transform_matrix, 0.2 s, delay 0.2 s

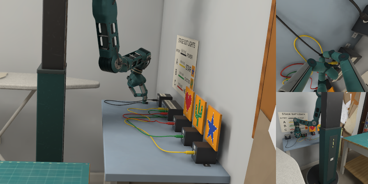R 330 239 52, 34 -9 -93, 91 -23 36, 19, tips 0 29 105, 11 6 150, -10 6 150. Base. Camera -31 -1554 491, 18 96 -21, 98 -17 7
matrix: 0.249 0.906 0.344 0.330 0.969 -0.232 -0.090 0.239 -0.002 0.355 -0.935 0.052; gripper: 0.019; thumb: 0.000 0.029 0.105; index: 0.011 0.006 0.150; middle: -0.010 0.006 0.150
base: 0.000 0.000 0.000

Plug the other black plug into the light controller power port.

matrix: 0.064 0.931 0.360 0.370 0.998 -0.059 -0.024 0.249 -0.001 0.361 -0.932 0.044; gripper: 0.004; index: -0.004 -0.003 0.139; middle: 0.006 -0.003 0.139
